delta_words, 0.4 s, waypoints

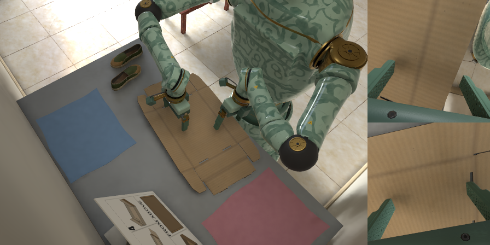R -13 893 578, 0 100 2, -54 -2 84, 110. L 180 911 566, -22 97 -14, 82 26 51, 100. Base. Camera 926, 2 85 52, 100 -2 0

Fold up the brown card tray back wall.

R right 34 down 13 away 28 cw 2 L right 8 down 1 near 11 tipaway 0 B500500500
